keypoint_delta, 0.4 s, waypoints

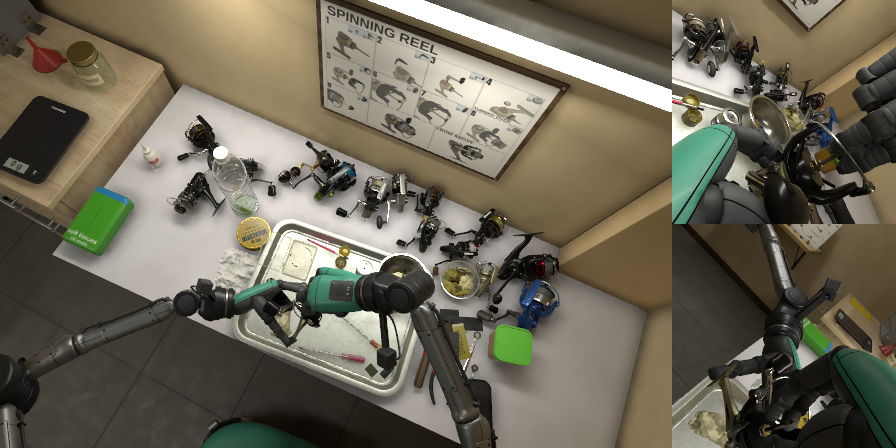R -30 817 149, -21 98 3, -97 -22 14, 9, tips 15 35 124, 24 58 126, 6 59 125, -10 40 66, -22 39 60. L -67 875 137, 80 14 -58, -54 -22 -81, 84, tips 15 5 125, 23 -91 126, 6 -97 126, -10 -43 56, -22 -42 51. Base. Camera 1039, 0 93 36, 100 0 0

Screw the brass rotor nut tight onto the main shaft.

R495509507503500493494499490t500500500i500500500m500500500r500500500l500500500 L500500500507502512492496488t502459500i499520500m500519499r500500500l500500500
